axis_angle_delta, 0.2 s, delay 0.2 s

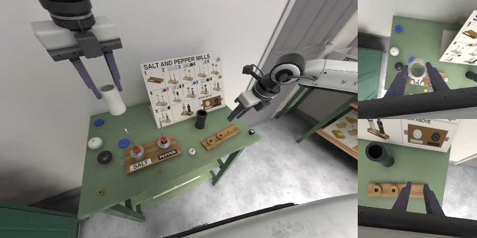R 465 -339 87, 29 6 -96, 21 -98 1, 34. L 495 125 271, 19 9 -98, 46 -89 0, 50. Base. Camera 149 -17 468, 68 -14 -72, -21 -98 0

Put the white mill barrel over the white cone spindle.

right position: 0.0 0.0 0.0; rotation: -0.22 -0.96 0.17 0.1
left position: -7.0 -2.4 2.5; rotation: -0.19 0.97 0.12 0.5; gripper: 4.1
base: 0.0 0.0 0.0
